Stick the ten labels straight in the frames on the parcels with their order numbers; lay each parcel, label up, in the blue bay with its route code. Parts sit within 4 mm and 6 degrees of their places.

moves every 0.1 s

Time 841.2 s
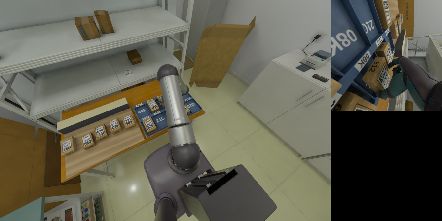C556 R496697414470579554412500452052t516501625i515591626m507545562r490543556l478542550e502585358

hold
R499510499500499500500
R498521500
R499524500
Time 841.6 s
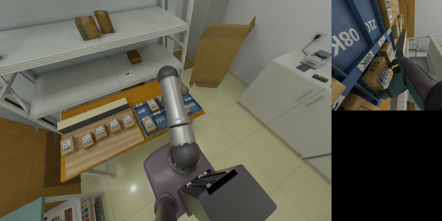C556 R495701414470579554413500451052t516501625i515591626m507545562r490543556l478542550e502587359

R500519500
hold
R500504499
hold
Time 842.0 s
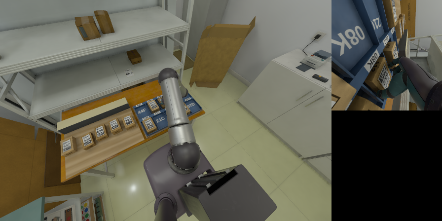C556 R495704414470579554413500451052t516501625i515591626m507545562r490543556l478542550e503591360

hold
hold
R500499499499500500500t500508501i500492501
R500499499498500499500t501500500i501500500
R500497499499500500500t500498500i500502500
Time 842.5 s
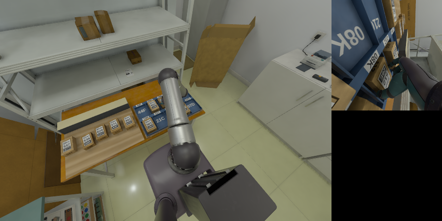C556 R495704414470580553413500451054t516500625i516593625m507545562r490543556l478542550e503591360

R501493499501500500500t500496500i500504500
R501476499t500492500i500507500m500499503r500499502l500499501
R499459498t499491499m500499506r500496504l501498505
R486454489t500496500i500503500r500499505l500498504
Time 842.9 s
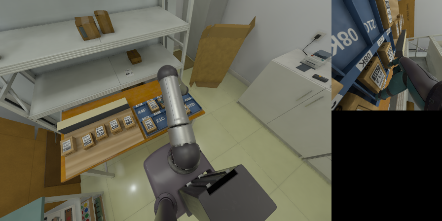C556 R495696414470579554413500451065t515492624i516601625m507544567r490541559l478540553e502586358

R471461478m500500506r500499503l501498506
R457476468t500502500m500500506r500501505
R448488463500499501500l501499504
R445496459m499500503e468480477
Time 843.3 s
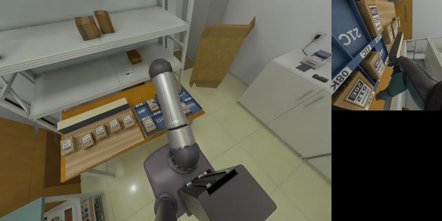C556 R481688404469579554413500451063t515494624i515601625m507544573r490541564l479539559e494574351

R443498458r500500502
R443499457m500500501
R443499457r500499501
R444499458r500499501
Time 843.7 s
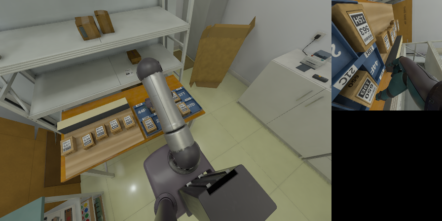C556 R462688390469579554413500450063t515494624i515600625m506544574r490541565l479539559e484568343

R444500457
R444499458
R444500457
R444499458
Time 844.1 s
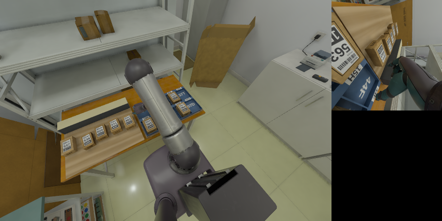C556 R443688376469579554413500450063t515494624i515600625m506544574r490540566l479539559e476564334

R444500457
R446505460500499500500e472500474
R452509463
R468509475
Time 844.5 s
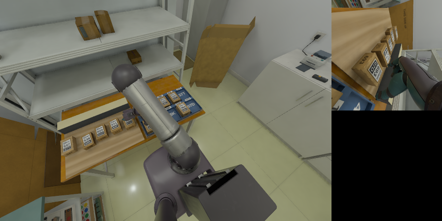C556 R425690363469579553414500450063t515494624i515600625m506544574r490540566l479539559e468563326

R484505486
hold
hold
hold
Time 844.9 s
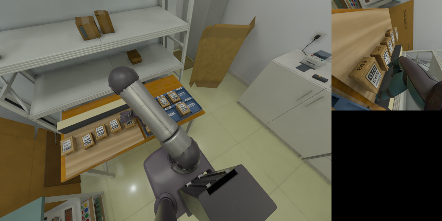C556 R423691361469579553414500450063t515494624i515600625m506544574r490540566l479539559e465564324

R501513500
R501526500
R502531500
R501525499
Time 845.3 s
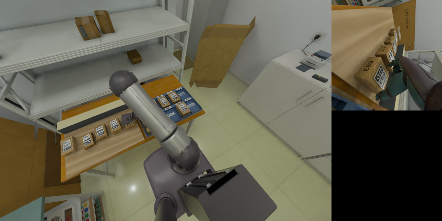C556 R423699361469579553414500450063t515494624i515600625m506544574r490540566l479539559e463570326

R502514499
hold
hold
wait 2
Rt500506500i500497500
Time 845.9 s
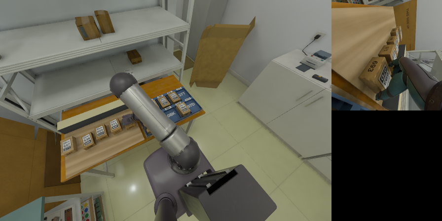C556 R423701361469579553414500450063t515494624i515600625m506544574r490540566l479539559e461573328

hold
Rt500505500
Rt500505500i500506498
Rt500506501i500501500
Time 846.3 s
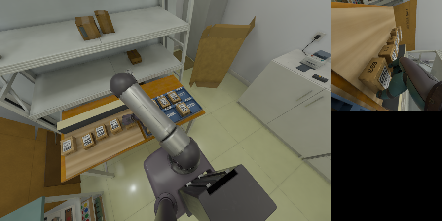C556 R423701361469579553414500450056t516500624i515597626m506544574r490540566l479539559e461573328

Rt500512501i500494501m500500497r500500497l500501498
Rt500516501i500486502l501500497
Rm500500497r500500497l501500497
R500487499t500515500i500486502m500500497r500500497l501500497
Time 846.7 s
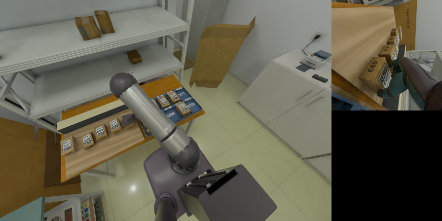C556 R423701361469579553414500450052t515502625i515594627m506544571r490540563l479539556e461573328

R500464499m500500497r500500497
R509448502m500500497r500500497l500500498
R524446507m500500497r500500497l500500498
R543460513
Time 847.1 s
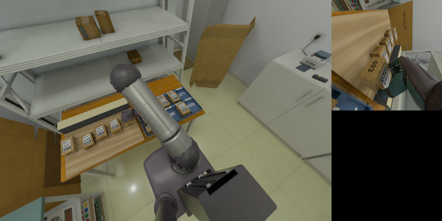C556 R427686362469579553414500450052t516503625i515595627m506544567r491540559l479539553e468562324

R557478518m500500497r500501498l500501498
R565491520
R569498521500501500500m500500497r499501498e523501522
R570499521
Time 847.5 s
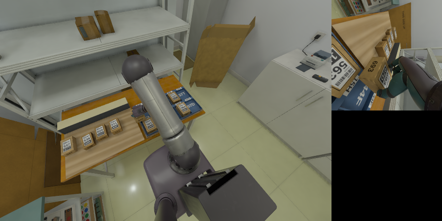C556 R448683369469578554413500450052t516503625i515595627m507544564r490541557l479540552e477557328

R571499520m500501498r499501499l500501499
R571499520
R571499521
R570499521r500502499l500501500
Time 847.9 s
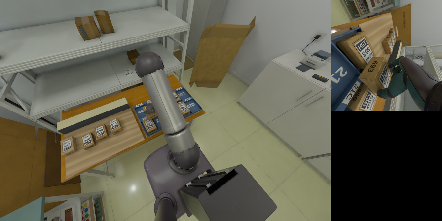C556 R471683376469578554413500450052t516503625i515595627m506545562r490542556l478541551e486559337

R570500521
R570500520
R570499521
R570499521500501500500
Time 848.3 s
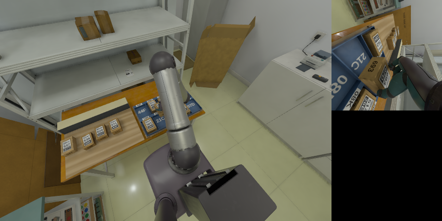C556 R494683383469578554413500450052t516503625i515595627m506545562r490543556l478542551e497563345

R570499521e532519521
R570500520
R570500520
R570499520
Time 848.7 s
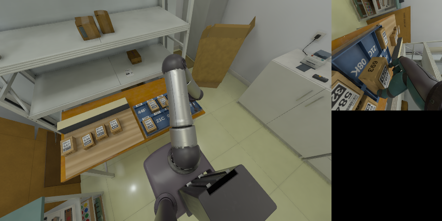C556 R517683390469578554413499451052t516503625i515595627m506545562r490543556l478542551e508570352

R570499520
R569499520
R569499520500501499500
R569499520
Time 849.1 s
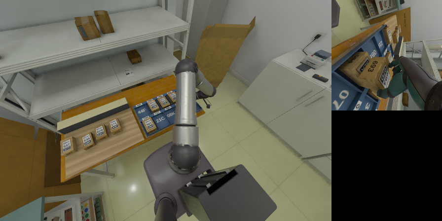C556 R541683398470579554413499451052t516503625i515595627m506545562r490543556l478542551e522578357

R569499520
R562509518
R550526514
R532533508
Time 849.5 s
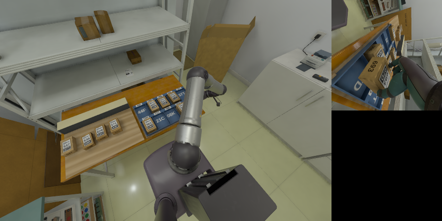C556 R559686403470579553413500451052t516503625i515595627m506545562r490543556l478542551e537588359

R516525504
hold
hold
hold
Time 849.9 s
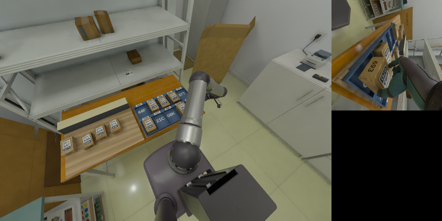C556 R563692405470579554413500452052t516503625i515595627m506545562r490543556l478542551e542595360

hold
Rt498515500i501486502
hold
R499498498
hold
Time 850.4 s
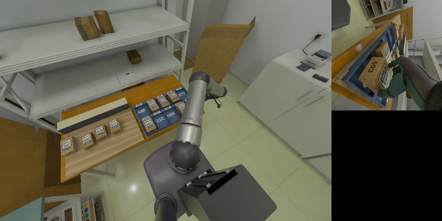C556 R563692405470579554412500452052t514503625i516595627m506545562r490543556l478542551e542595360

Rt501515500
R499499498
hold
hold
hold
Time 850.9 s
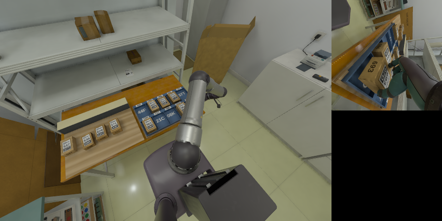C556 R563692404470579554412500452052t515503625i516595627m506545562r490543556l478542551e541595360

R500510499501501501500
R500521499501502501500
R500525499
R500519499501501500500
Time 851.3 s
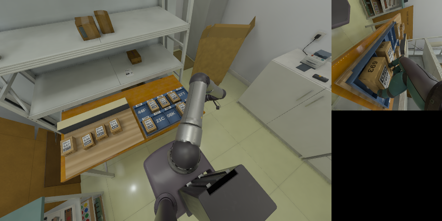C556 R563698405470578555412499453052t515503625i516595627m506545562r490543556l478542551e543598360

R500509499
Rt502515500
hold
hold
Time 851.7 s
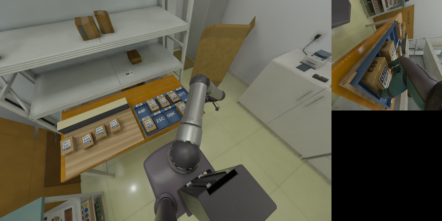C556 R563700405470578555412500453052t515502625i515595627m506545562r490543556l478542551e543600360

R500500499499500500500t500508500i500493501
R500500499498500499500t499500500i501500500
R500498499499500499500t499498500i500502499
R499493499501500500500t500498500
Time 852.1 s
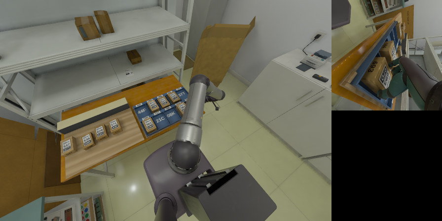C556 R563700405471579554412499453055t514501624i515596626m506545562r490543556l478542551e543600360

R498477498i500501500
R493462496
R476462491t500496500i500499500m500499502r500499501l500499501
R456474485t500494500i500499500m500499506r500499502l500500503
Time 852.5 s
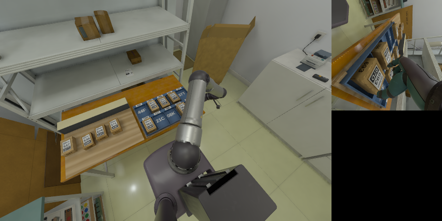C556 R560691404471578555412500453057t515499624i515597626m506545563r490543556l478542551e540592359

R441487481i500502499m500499508r500498506l500499504
R435494478i500503499m500499507r500499504l501497504
R434498477i500503499m500500506r500499507l501498505
R433499477500499500500r500499505
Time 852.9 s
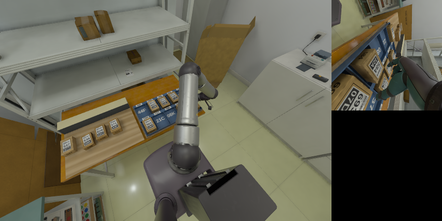C556 R540688397471578555412500453062t515494624i515599625m506543572r490541562l478539556e525581358

R434499477r500499503
R433499477i500501500r500500502l501500502
R434499477r500500501
R434499477
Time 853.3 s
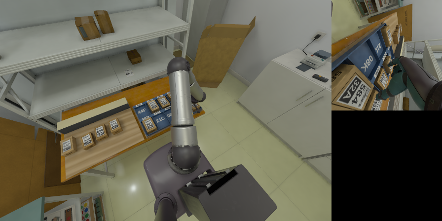C556 R518688390470578555412500453063t515494624i515600625m506544574r490540566l479539560e512574355

R434499478
R434499477
R434500477
R434499477500499500500e463487481
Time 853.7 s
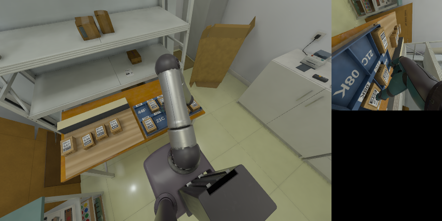C556 R496688383470578555412500453063t515494624i515600625m506544574r490540566l479539560e500568349

R434499478
R434499478
R435500477
R435499477
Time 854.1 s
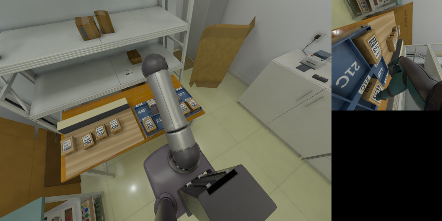C556 R474688376470578555412500452063t515494624i515600625m506544574r490540566l479539560e489564342

R435499477
R434499478499499500500
R434499478
R435499478
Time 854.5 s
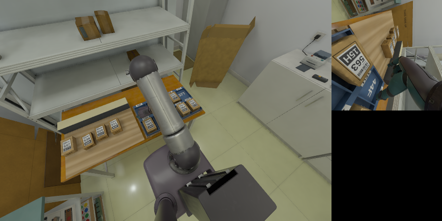C556 R451688368470579554413500452063t515494624i515600625m506544574r490540566l479539560e479561334

R435499477
R435499477
R435499477e472501475
R435498478e473503475
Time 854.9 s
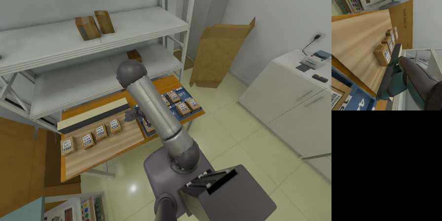C556 R429688361470579554413500451063t515494624i515600625m506544574r490540566l479539560e471561326

R435499478
R435499478
R437502478
R442505479
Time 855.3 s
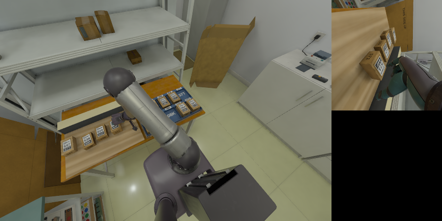C556 R410689355470579554413500451063t515494624i515600625m506544574r490540566l479539560e463563319

R460504485
R480502492
hold
hold
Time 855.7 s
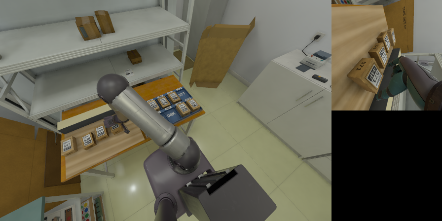C556 R397690350470579554413500451063t515494624i515600625m506544574r490540566l479539560e459565316

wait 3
R502500500
R503500500
hold
R502499500
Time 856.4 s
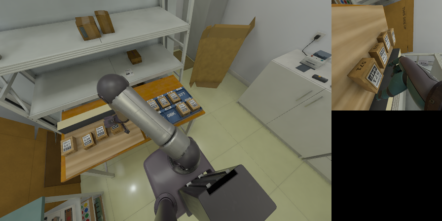C556 R397690350470579554413500451063t515494624i515600625m506544574r490540566l479539560e458565316

hold
hold
R501513500
R502525500
R502531500
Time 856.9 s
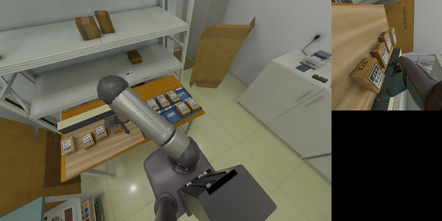C556 R397694351470579554413500451063t515494624i515600625m506544574r490540566l479539560e457568317

R502524500500499500500
R501514500
hold
hold
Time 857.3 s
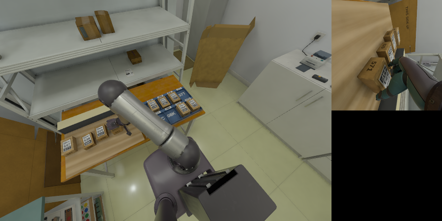C556 R397700351470579554413500451063t515494624i515600625m506544574r490540566l479539560e454574318

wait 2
Rt501505500i500494500
hold
Rt500504500i500495500
Rt500504500i500495500
Rt500504500i500495500
Rt500504500i500495500
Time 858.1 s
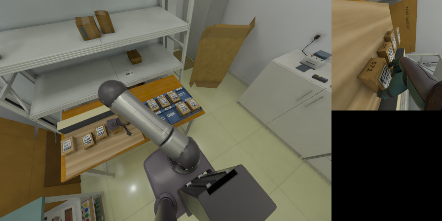C556 R397700351470579554413500451051t515501624i515592625m506544574r490540566l479539560e454574318

Rt500501500i500501500
Rt500505501i500494501r500500499l500500499
Rt500511501i500487501m500500497r500500497l500500497
Rt500516500i500482500
R501486500i501483500m500500497r500500497l501500497
R501463500m500500497r500500497l501501497
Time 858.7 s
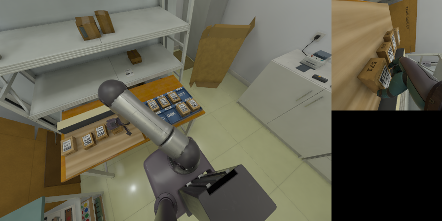C556 R397699351470579554413500451049t515503625i515589626m507544571r490540563l479539556e455573318

R508447505t500516500m500500497
R522446513m500500497r500500497l500500498
R537461524500501500500m500500497r500500497l500500498
R549478533
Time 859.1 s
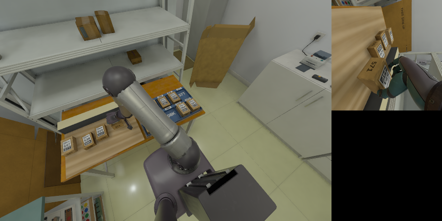C556 R405683356470579554413500451049t515503625i516589626m507544567r490540559l479540553e465560318

R555491539500501500500m500500497r500501498l500501498e527492521
R559497541e525497524
R560499541500501500500e524500524
R561499541m500501498r500501499l500501499
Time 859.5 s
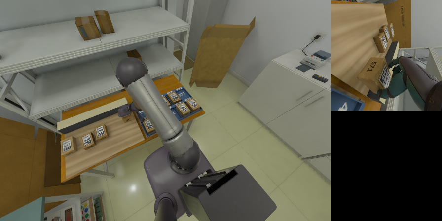C556 R424682370470579554412500452049t515503625i516589626m507544564r490541558l479541552e474558325

R561499542500502500500
R561499542
R555509537r499501499
R544527530
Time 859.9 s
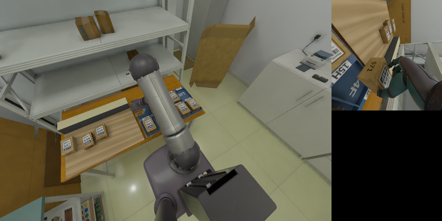C556 R443683383471579555412500453049t515503625i516589626m507545563r490542557l478541551e482559334

R529534519
R516525510
hold
hold
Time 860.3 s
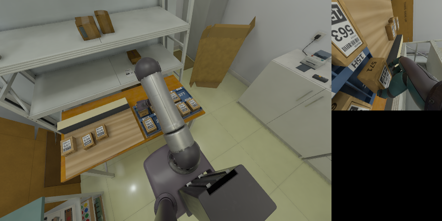C556 R448691387471579555412500453049t515503625i516589626m507545563r490542556l478542551e483567341

hold
hold
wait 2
R500511499
R499522500
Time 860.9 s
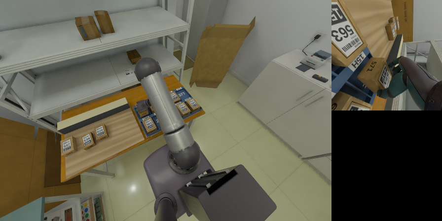C556 R448692387471579555412500453049t515503625i516589626m507545563r490542556l478542551e483568342

R500525500
R500519500
R501510499
hold
